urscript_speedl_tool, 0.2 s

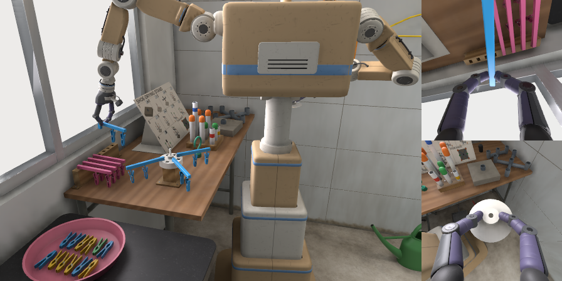R 400 414 1489, -55 65 53, 70 0 72, 27, tips 0 -23 146, 0 20 146. L -448 426 1240, -25 96 14, -51 -1 -86, 5, tips 0 11 145, 0 -10 146. Base. Camera 648, 0 38 92, 100 1 0

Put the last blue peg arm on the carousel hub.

speedl(in_tool([0.000, 0.000, 0.000, 0.00, 0.00, 0.00]), a=5) # right
rq_move(232) # right
set_thumb([0.000, 0.000, 0.000]) # right
set_index([0.000, 0.000, 0.000]) # right
speedl(in_tool([0.098, -0.046, -0.053, 0.42, 0.06, 1.54]), a=5) # left
rq_move(255) # left
set_thumb([0.000, 0.000, 0.000]) # left
set_index([0.000, 0.000, 0.000]) # left
set_base([0.000, 0.000, 0.00])
